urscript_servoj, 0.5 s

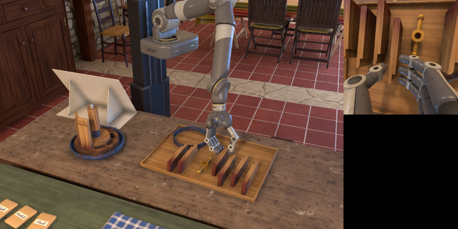R joints -3 64 -30 99 72 19 76, 638 -244 62, 25 -22 -94, -93 -33 -17, 28, tips 0 -47 176, 30 4 174, 0 4 174, -30 4 174. Torso joints 933. Base. Camera 1409 -1296 957, -62 61 -49, 71 71 -2
servoj([-0.0606, 1.1109, -0.5183, 1.7225, 1.2638, 0.3255, 1.3260])
rq_move(208)
set_thumb([0.000, -0.047, 0.176])
set_index([0.030, 0.004, 0.174])
set_middle([0.000, 0.004, 0.174])
set_ring([-0.030, 0.004, 0.174])
set_torso([0.933])
set_base([0.000, 0.000, 0.0000])

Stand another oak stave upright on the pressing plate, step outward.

servoj([-0.0129, 1.1348, -0.4574, 1.7098, 1.3400, 0.2696, 1.2551])
rq_move(209)
set_index([0.030, 0.005, 0.175])
set_middle([0.000, 0.004, 0.173])
set_ring([-0.030, 0.003, 0.174])
set_base([0.000, 0.000, -0.0002])
